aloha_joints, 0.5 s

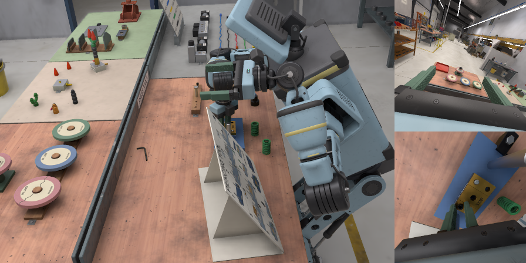R joints 110 24 -80 121 -94 100 143, 377 -53 74, -1 0 -100, -73 -69 1, 19. L joints 74 80 22 129 77 -76 -137, 412 410 512, 99 -11 -7, -10 -98 16, 110. Torso joints 373. Base. Camera 363 1425 1013, 7 -84 -54, -100 -4 -7
[1.286, 1.400, 0.390, 2.244, 1.345, -1.322, -2.397, 1.00, 1.911, 0.411, -1.400, 2.115, -1.648, 1.739, 2.500, 0.17, 0.373, 0.000, 0.000, 0.000]

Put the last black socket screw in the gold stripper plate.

[1.283, 1.393, 0.395, 2.246, 1.342, -1.328, -2.399, 1.00, 1.961, 0.409, -1.400, 2.113, -1.597, 1.734, 2.503, 0.17, 0.374, 0.000, 0.000, 0.000]
